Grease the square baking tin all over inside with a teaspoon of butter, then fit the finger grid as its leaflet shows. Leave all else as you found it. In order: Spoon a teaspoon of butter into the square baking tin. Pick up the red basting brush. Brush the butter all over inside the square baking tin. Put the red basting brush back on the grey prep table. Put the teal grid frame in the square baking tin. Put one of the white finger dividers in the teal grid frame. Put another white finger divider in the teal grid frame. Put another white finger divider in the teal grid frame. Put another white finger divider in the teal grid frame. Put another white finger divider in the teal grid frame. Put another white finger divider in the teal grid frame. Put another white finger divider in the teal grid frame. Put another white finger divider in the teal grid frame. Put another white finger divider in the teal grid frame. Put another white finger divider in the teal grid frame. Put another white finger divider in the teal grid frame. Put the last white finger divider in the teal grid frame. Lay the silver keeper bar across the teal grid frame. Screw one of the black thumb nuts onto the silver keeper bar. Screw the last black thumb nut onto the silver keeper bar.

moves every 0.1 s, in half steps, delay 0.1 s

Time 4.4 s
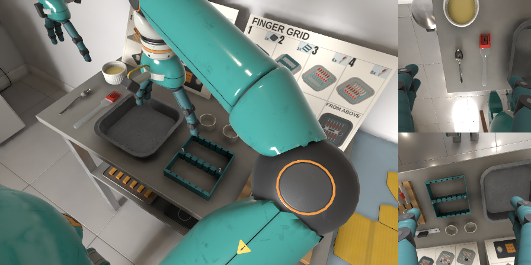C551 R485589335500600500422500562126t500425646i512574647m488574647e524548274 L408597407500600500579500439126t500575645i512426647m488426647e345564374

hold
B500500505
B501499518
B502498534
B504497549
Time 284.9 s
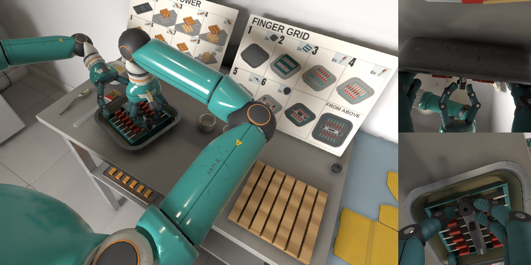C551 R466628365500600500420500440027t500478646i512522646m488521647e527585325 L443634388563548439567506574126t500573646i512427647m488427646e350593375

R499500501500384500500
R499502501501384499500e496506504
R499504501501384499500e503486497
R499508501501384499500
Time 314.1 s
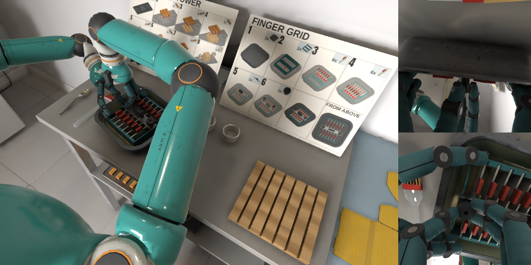C551 R444630387500600500591500459015t500483645i512517647m488515646e499571336 L444634388563549440566506575126t500573646i512427646m488427646e350593375

R500494500501484501500t500497500i500503500m500503500 Li500501501
R500490500501444501500t500497500m500503500
R501486499500404500500e504502499 Lt500498501
R501488499500388500500t500499500e501504501
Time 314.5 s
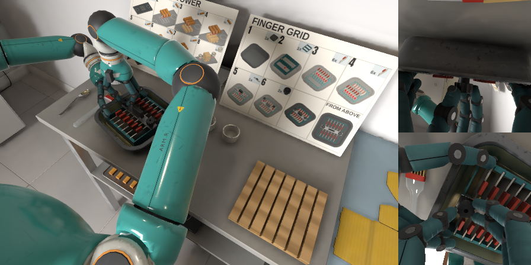C551 R444629386500600500599501487022t500480645i512519647m488518646e499572336 L444634388563549440566506575126t500573646i512427647m488427646e350593375

R501490499501386499500i500502500m500502500e503510503
R503496500501384499500t500499500m500502500e504510501
R503500500500384500500m500502500
R501502501500384500500t500498501
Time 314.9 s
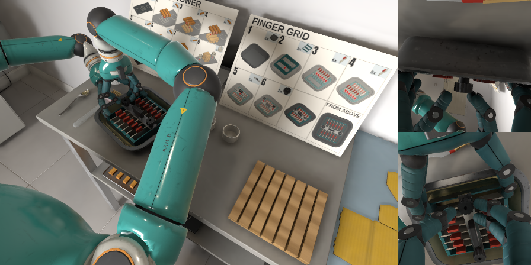C551 R445627386500600500574500568024t500479645i512521647m488520646e500573336 L444634388563549440566506575126t500573646i512427647m488427646e350593375

R501502501500384500500m500501500e503514503
R501500501501384499500 Li500502500
R503500503501384499500
R501502501500384500500e501508501
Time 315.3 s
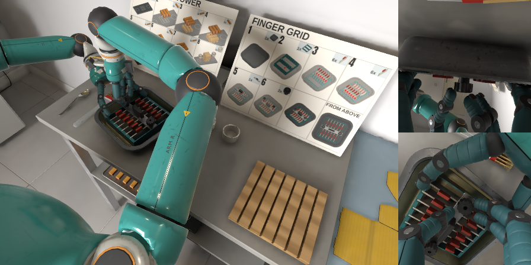C551 R445627386500600500495500600027t500477646i512521647m488521646e501576337 L444634388563549440566506575126t500573646i512427647m488427646e350593375

R501502501500384500500
R500500503501384499500
R500502503501384499500e497506503
R501500504500384500500 Lt500499500
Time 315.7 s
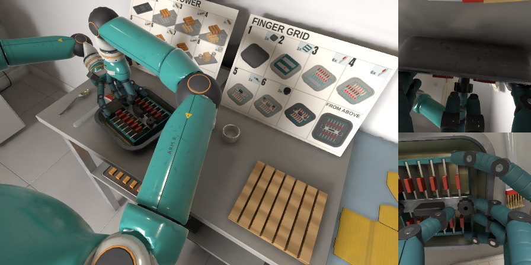C551 R445627386500600500420500560027t500477646i512521647m488521646e501579337 L444634388563549440566506575126t500573646i512427646m488427646e350593375

R500500503500384500500
R499500504501384499500
R497502503501384499500e496502501
R497500503500384500500 Lt500499501
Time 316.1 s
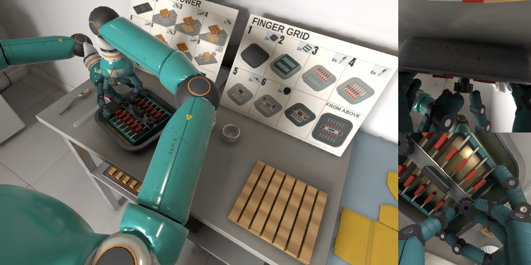C551 R445627387500600500403500477027t500477646i512521647m488521646e500581338 L444634388563549440566506575126t500573646i512427646m488427646e350593375

R499500501500384500500
R499502501501384499500 Lt500498501
R499502501501384499500e499504501 Li500501501
R497502500500384500500
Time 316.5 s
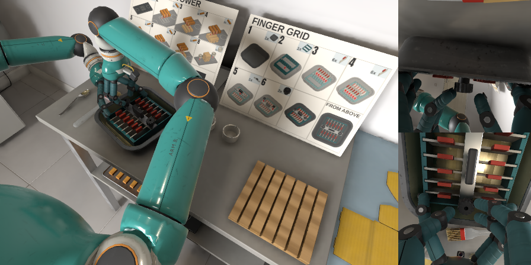C551 R445627387500600500455500411027t500477646i512521647m488521646e500583338 L444634388563549440566506575126t500573646i512427646m488427646e350594375

R497506500500386500500
R497514500500384500500e503512500
R497514500503390500500t500505500i500496500m500496500e501504501 Lt500499500
R500512500501426499500t500506500i500495500
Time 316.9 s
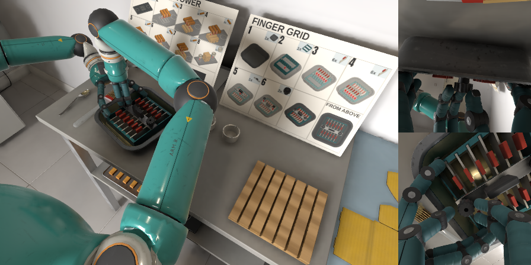C551 R444629387500600500539500408027t500477646i512521647m488521646e499584339 L444634388563549440566506575126t500573646i512427647m488427646e350593375

R500510500500466500500i500495500m500496500
Rt500504500i500495500m500495500
Rt500508497i500495498m500495498 Lt500499501
Rt500515493i500489496m500489496
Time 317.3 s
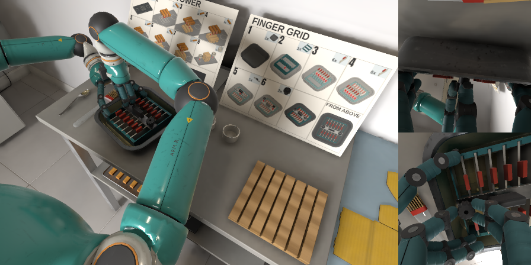C551 R444630387500600500561500421018t500482646i512517647m488517647e500585339 L444634388563549440566506575126t500573646i512427647m488427646e350593375

Rt500518491i500487494m500488495
R501502501500508500500t500515494i500489496m500490497 Lt500498501i500502501
R501504501500550500500t500515494i500488496m500489496
R501504501500594500500i500488496m500488496 Lt500499500
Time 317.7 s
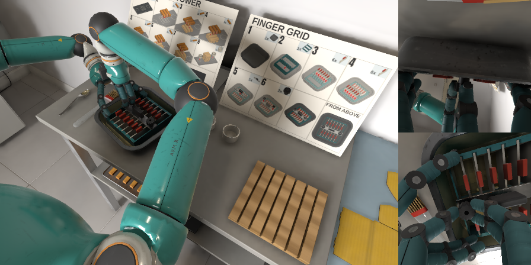C551 R444630387500600500555500416015t500484645i512516646m488516646e500585339 L444634388563549440566506575126t500573646i512427647m488427646e350593375

R501504501499614501500e500494500
R501504501499618501500
R501504501500620500500 Lt500499500i500502500
R501504501500618500500m500490497 Lt500500501
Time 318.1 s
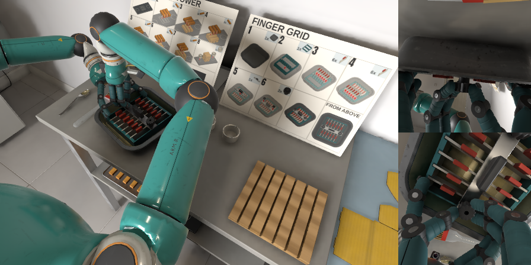C551 R445631387500600500473500404014t500484645i512516646m488516646e500584339 L444634388563549440566506575126t500573646i512427647m488427646e350593375

R501504501499618501500e506494497 Lt500500501
R501504501499618501500 Lt500499500
R501504501500618500500t500514494i500489496 Lt500499500
R501504501500618500500e504494499 Li500501501
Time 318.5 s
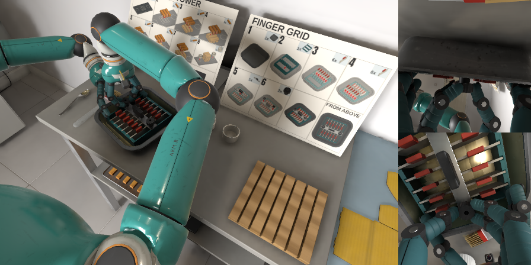C551 R445631387500600500408500460014t500484645i512516646m488516646e500584338 L444634388563549440566506575126t500574646i512427646m488427646e350593375

R500504500499618501500m500491497 Lt500500499
R500504500499618501500e504492499
R500504500499618501500
R500504500500618500500e501488496
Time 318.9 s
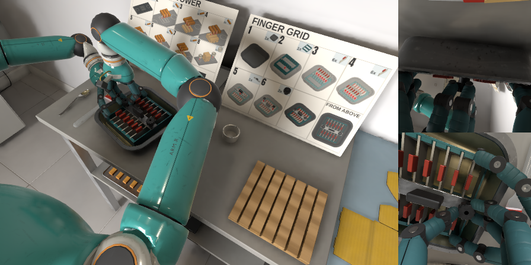C551 R445630386500600500411500546015t500484645i512516646m488516646e501582338 L444634388563549440566506575126t500574645i512427647m488427646e350593375

R499504501500620500500 Lt500500501
R499504501499618501500
R499504501499618501500e501488496 Lt500499501
R499504501499618501500 Lt500498501
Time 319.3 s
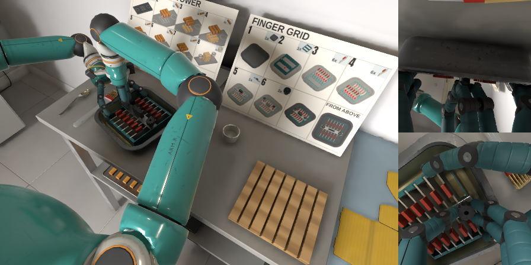C551 R445631386500600500480500598014t500484645i512516646m488516646e501580337 L444634388563549440566506575126t500574646i512427647m488427646e350593375

R499504501500618500500
R500504503499620501500
R500504503499620501500e494486500
R500504503497618500500
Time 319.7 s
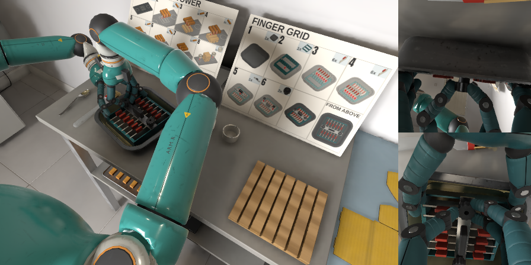C551 R445631386500600500572500569014t500484645i512516646m488516646e501577337 L444634388563549440566506575126t500574646i512427647m488427646e350593375

R499504504499618499500
R500504503500618500500
R500504503500618500500e499486496
R501504504499610501500t500510496i500492497m500493497 Li500501500
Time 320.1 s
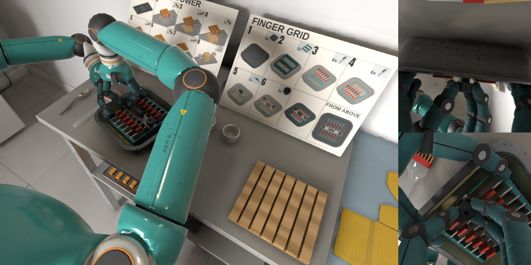C551 R444631386500600501600500499014t500484645i512516646m488516646e500575337 L444634388563549440566506575126t500574646i512427647m488427646e350593375

R500504503499568501500t500504499i500497499m500498499
R501502501t500499500i500501500m500501500
R501498501500500500500t500498500i500502500m500503500 Lt500499500
R500496500501484501500t500497500i500503500m500504500
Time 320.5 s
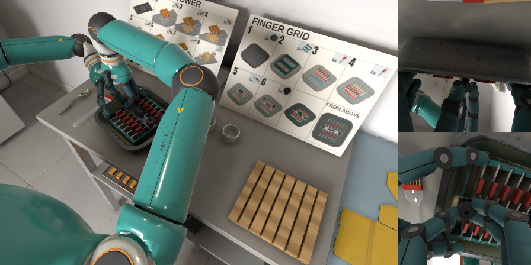C551 R444630387500600500591500460017t500483645i512517646m488516646e499574336 L444634388563549440566506575126t500573646i512427646m488427646e350593375

R501490499501444501500t500497500i500503500m500504500
R503486500501406501500m500504500e504500499
R503488500501388499500m500502500e503504500
R501492499501384499500t500498500e503504500
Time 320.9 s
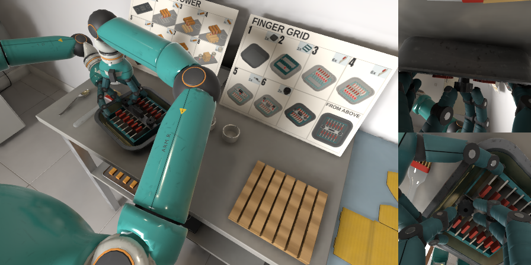C551 R444628386500600500600500508024t500480645i512520646m488520646e500574336 L444634388563549440566506575126t500573646i512427646m488427646e350593375

R501496499500384500500i500501500
R503498500500384500500m500501500
R501502501500384500500t500499500 Lt500499501
R501502501500384500500e500508503 Li500502501
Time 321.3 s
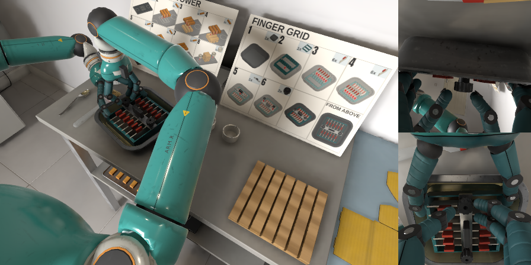C551 R445627386500600500557500582026t500478645i512521646m488521646e500576337 L444634388563549440566506575126t500573646i512427646m488427646e350593375

R503500503501384499500
R503500503501384499500
R501502501500384500500
R500500503500384500500e499506501
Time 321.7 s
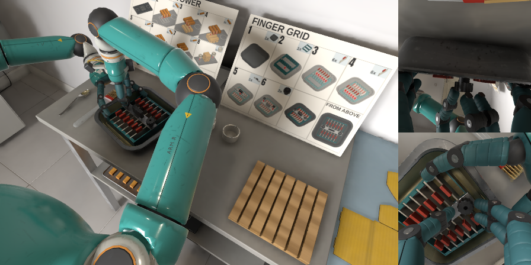C551 R445627386500600500473500596027t500477645i512521646m488522646e501578337 L444634388563549440566506575126t500573646i512427646m488427646e350593375

R500502503500384500500 Lt500499500
R501500504500386500500
R501500504500384500500e497506503
R500502503501384499500 Lt500500499
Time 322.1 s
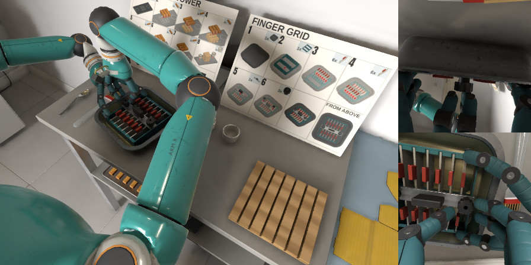C551 R446627387500600500409500542027t500477645i512521646m488522646e500581338 L444634388563549440566506575126t500573646i512427646m488427646e350593375

R497500503503384500500 Lt500501500
R499502501500384500500e499508501 Lt500501500
R500502503500384500500 Lt500500501
R497500503501384499500 Lt500499500i500501501
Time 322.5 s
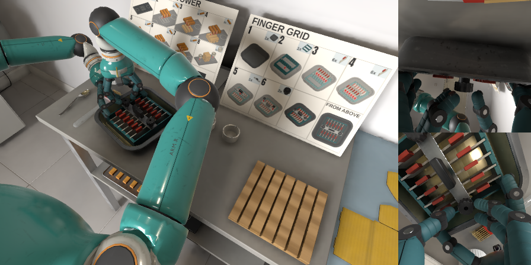C551 R445627387500600500415500447027t500477645i512521646m488522646e500583338 L444634388563549440566506575126t500574646i512427647m488427646e350593375

R497502503501384499500e499502501 Lt500499500
R497500500501384499500
R497502500500386500500 Li500502501
R497506500500386500500e499506501
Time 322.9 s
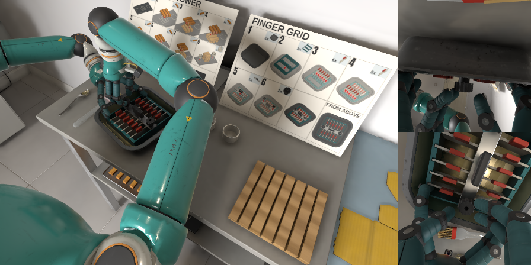C551 R445627387500600500476500403027t500477645i512521646m488522646e499583339 L444634388563549440566506575126t500574646i512427647m488427646e350593375

R499512501501384499500
R499516499501390499500t500504500i500496500m500497500
R499516499500426500500t500505500m500496500
R500510500500466500500t500505500i500496500
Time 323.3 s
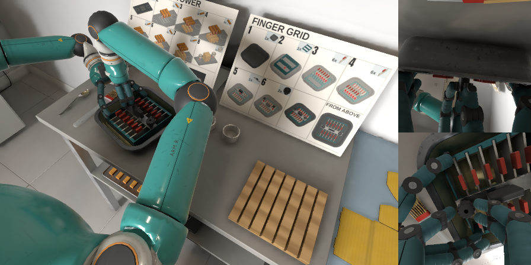C551 R444630387500600500554500416024t500479645i512520646m488521646e499586339 L444634388563549440566506575126t500574646i512427647m488427646e350593375

Rt500504500i500499500m500496500
R501506501500498500500t500501500i500501500m500496500 Lt500499501
Rt500509496i500494498m500495498
Rt500518492i500486495m500489495
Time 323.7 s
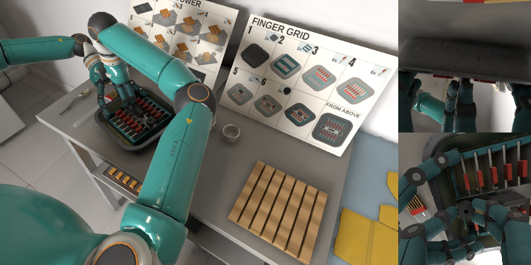C551 R444630387501600500561500421019t500482646i512518646m488517646e499586339 L444634388563549440566506575126t500574646i512427647m488427646e350593375

R503506503500510503500t500522490i500483494m500486494 Li500502500
R503506503500550503500t500520491e508496497
R503508503500594500500 Lt500499500
R504508504500616500500
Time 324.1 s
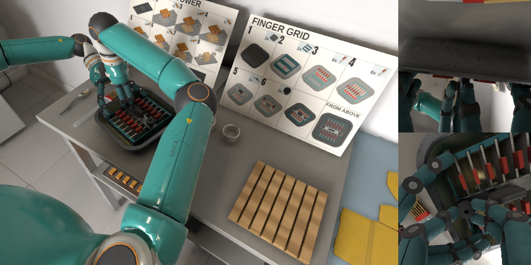C551 R444630387500600500540500408015t500484645i512517646m488515645e499586339 L444634388563548440566506575126t500574646i512427646m488427646e350593375

R506506503499622501500m500488496
R504506501499622501500t500518492e506498497
R504506501500622500500 Lt500499500i500501501
R504506501500622500500m500489496e506496497 Lt500500499
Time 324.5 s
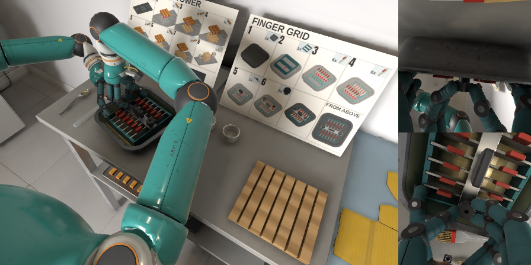C551 R445630387500600500454500411015t500484645i512517646m488515645e500585339 L444634388563549440566506575126t500574646i512427646m488427646e350593375

R504506499499620501500 Lt500501500
R504506499499620501500e504492499
R501506499499620501500 Lt500500501
R501506499499620501500t500517493i500485495 Lt500499500
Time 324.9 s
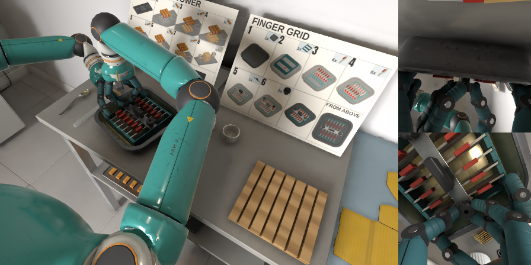C551 R445631387500600500402500480015t500484645i512517646m488515645e501584338 L444634388563549440566506575126t500574646i512427647m488427646e350593375

R501506499499620501500e503496500 Lt500499500
R500506497497620500500
R499506499497620500500m500490496
R499506499499620501500t500516493e503494500
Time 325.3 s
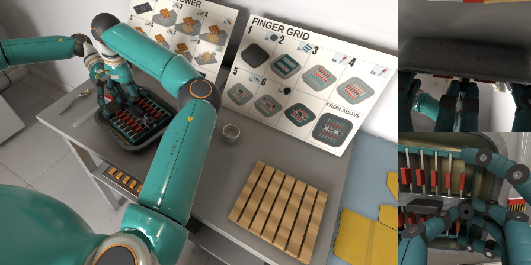C551 R446631386500600500423500564015t500484645i512517646m488515645e501583338 L444634388563549440566506575126t500574646i512427647m488427646e350593375

R497506500500620500500
R497506500500620500500e500490497
R497506500499620501500
R497506503499620501500e500492497 Li500502500
